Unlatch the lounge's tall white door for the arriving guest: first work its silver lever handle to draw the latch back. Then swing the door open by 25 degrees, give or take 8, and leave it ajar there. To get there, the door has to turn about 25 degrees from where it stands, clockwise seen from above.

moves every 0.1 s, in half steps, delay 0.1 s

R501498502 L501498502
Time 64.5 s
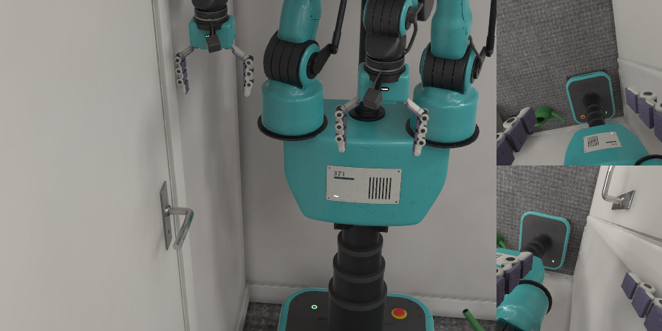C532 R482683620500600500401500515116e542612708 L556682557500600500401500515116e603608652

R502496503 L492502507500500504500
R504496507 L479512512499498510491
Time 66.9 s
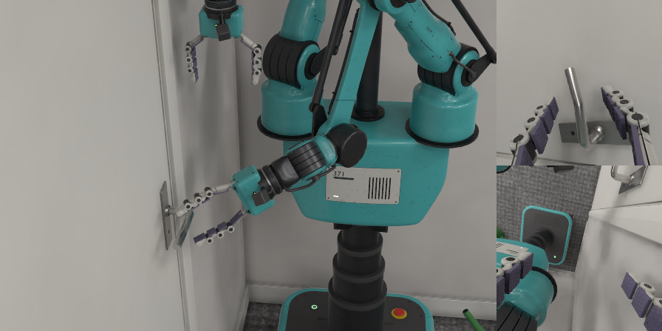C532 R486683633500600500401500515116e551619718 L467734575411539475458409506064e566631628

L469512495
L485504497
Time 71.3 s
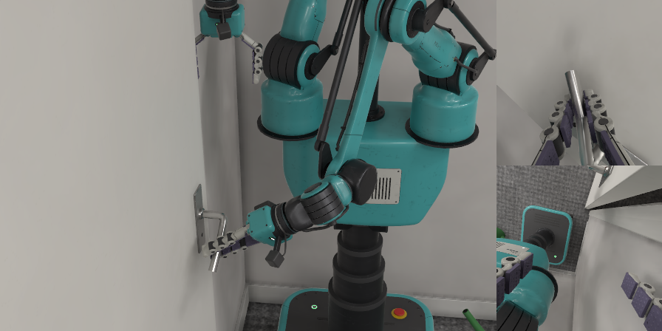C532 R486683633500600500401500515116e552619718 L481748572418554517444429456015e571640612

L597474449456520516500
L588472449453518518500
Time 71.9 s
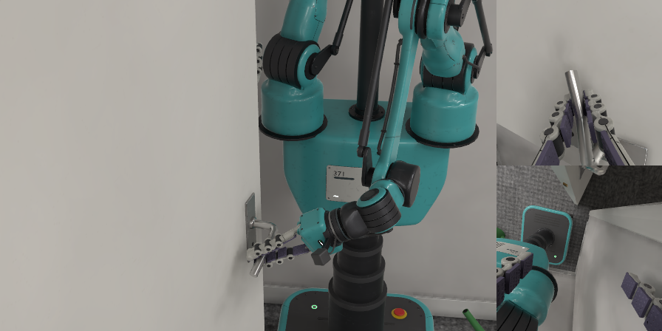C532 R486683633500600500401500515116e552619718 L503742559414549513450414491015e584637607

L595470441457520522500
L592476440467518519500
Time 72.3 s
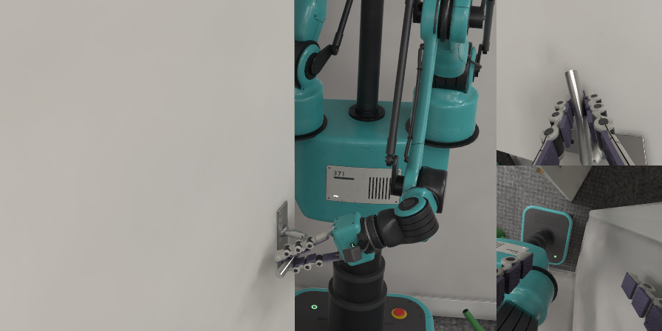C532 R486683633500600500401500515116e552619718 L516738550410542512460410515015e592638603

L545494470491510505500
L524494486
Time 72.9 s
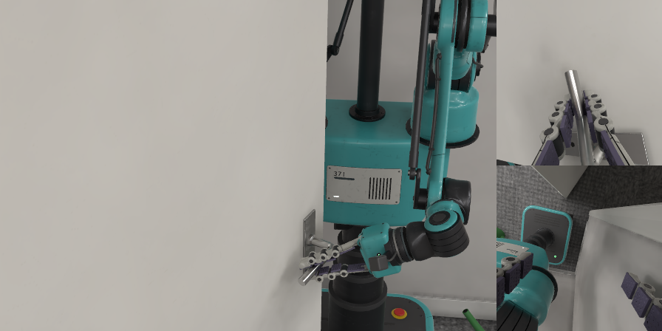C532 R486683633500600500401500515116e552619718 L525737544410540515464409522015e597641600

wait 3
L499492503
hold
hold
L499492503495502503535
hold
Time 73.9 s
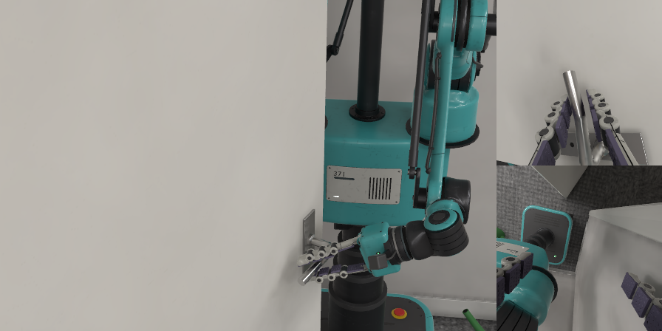C532 R487683633500600500401500515116e552619718 L525736544409540515464409523034e597640600

hold
hold
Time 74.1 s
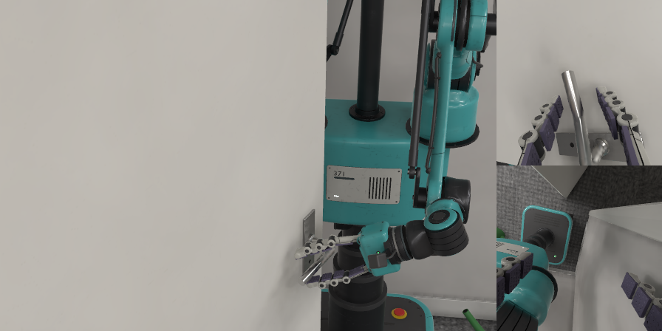C532 R486683633500600500401500515116e552619718 L525736544409539515465409524050e597640600

L505496501500500500518
L521488500
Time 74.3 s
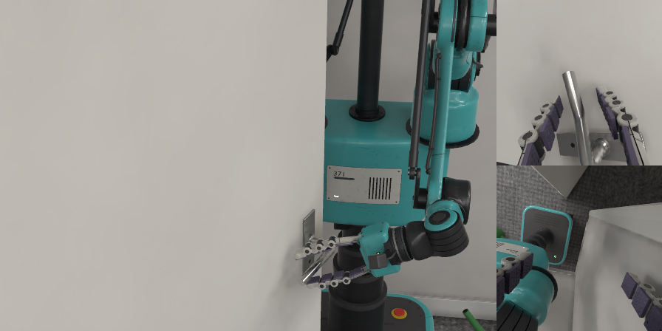C532 R486683633500600500401500515116e552619718 L525736544409539515465409524054e597641600

L544480496500500500540
L573466490500500500536
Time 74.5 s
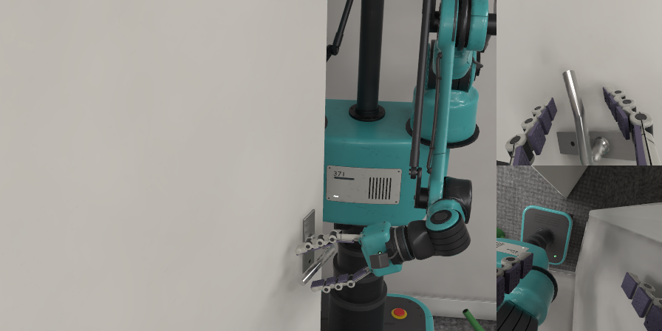C532 R486683633500600500401500515116e552619718 L526736544409539515465409524072e597640600

L600454486500500500537
L615448482
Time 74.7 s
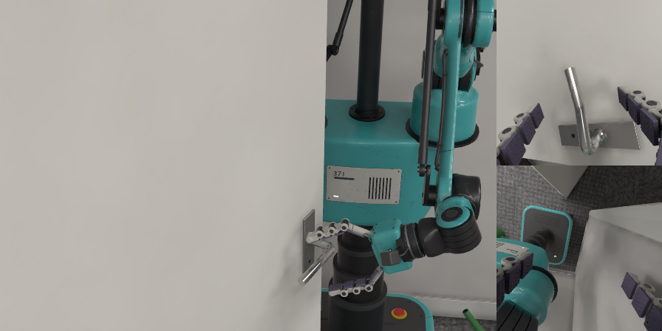C532 R486683633500600500401500515116e552619718 L532733543409539515465410524111e600639601

L616448484
L596456486
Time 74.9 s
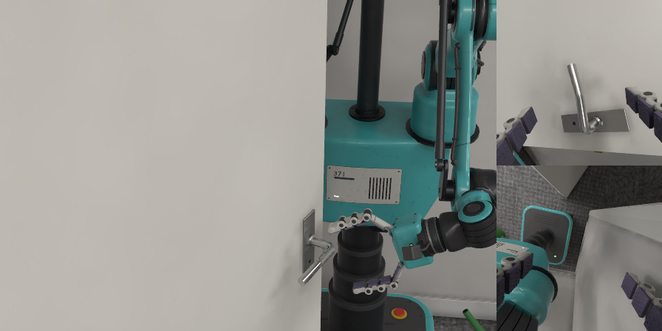C532 R487683633500600500401500515116e552619718 L543729541409539515465410524116e607635603

L571466491
L541478495
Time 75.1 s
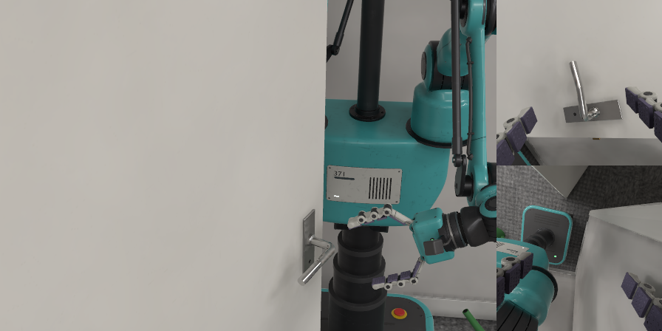C532 R487683633500600500401500515116e552619718 L549726540409539515465410524116e609635603

hold
L507494500
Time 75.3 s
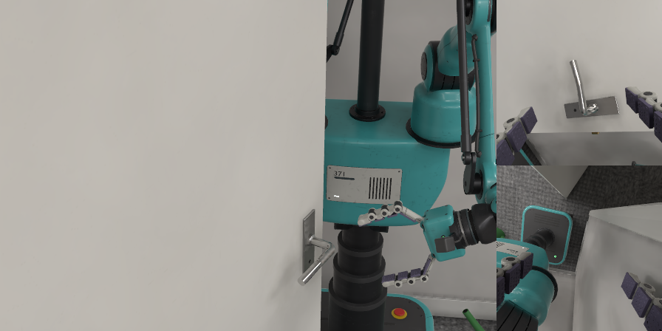C532 R487683633500600500401500515116e552619718 L552725540409539515465409524116e611634604

hold
hold
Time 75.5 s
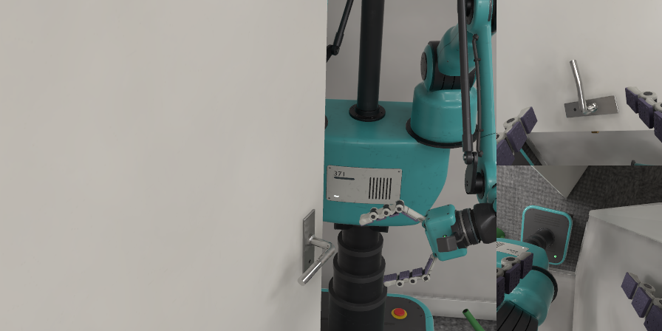C532 R487683633500600500401500515116e552619718 L552725540409539515465409524116e611634604

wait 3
L499498503
hold
L499500503
hold
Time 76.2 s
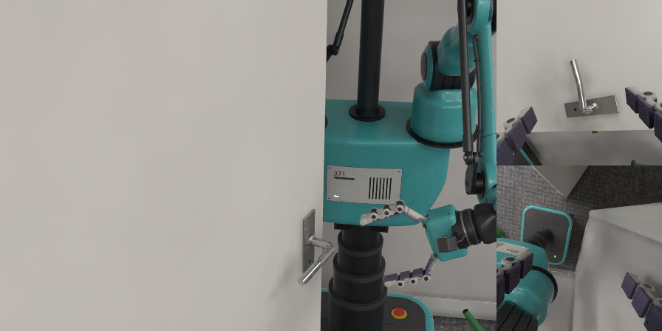C532 R487683633500600500401500515116e552619718 L553725540409539515465409524116e611634604

L499498503
hold
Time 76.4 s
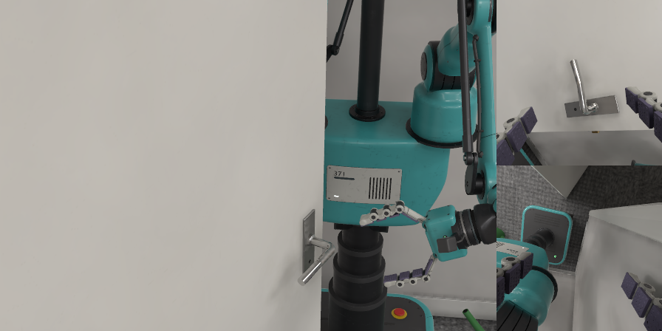C532 R487683633500600500401500515116e552619718 L553725540409539515465409524116e611634604

hold
hold
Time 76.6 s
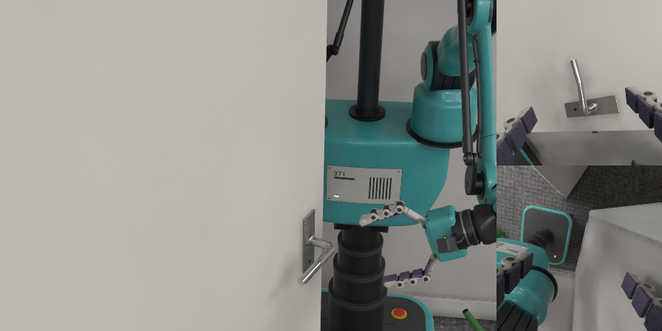C532 R487683633500600500401500515116e552619718 L552725540409539515465409524116e611634604

hold
hold
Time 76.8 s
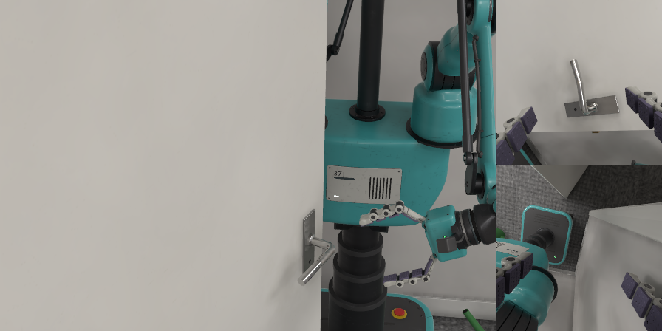C532 R487683633500600500401500515116e552619718 L552725540409539515465409524116e611634604

hold
hold
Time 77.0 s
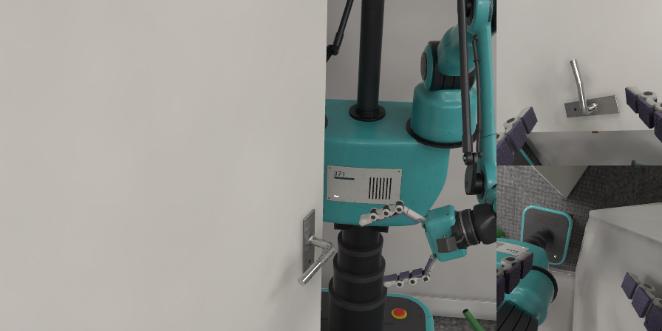C532 R487683633500600500401500515116e552619718 L552725540409539515465409524116e611634604

hold
hold
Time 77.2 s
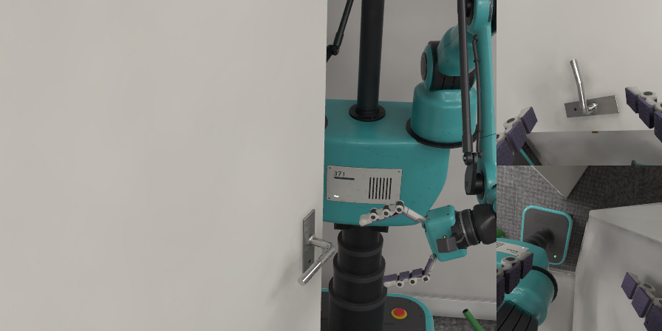C532 R487683633500600500401500515116e552619718 L552725540409539515465409524116e611634604

done
